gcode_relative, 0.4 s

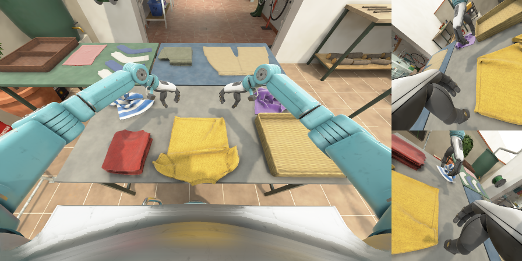R 595 -163 962, 0 0 -100, 61 79 0, 44, tips 15 17 124, 21 76 125, 4 77 125. L 599 125 963, 0 0 -100, -63 78 0, 44, tips 15 -17 124, 21 -76 126, 4 -76 126. Base. Head 0 56. Camera 114 0 1433, 56 0 -83, 0 -100 0

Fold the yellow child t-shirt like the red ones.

T1 G91 G1 X0.1 Y0.3 Z-36.2 A0.0 B0.5 C0.5 S43.9
T2 G91 G1 X0.2 Y0.2 Z-36.6 A0.0 B0.0 C0.0 S44.2
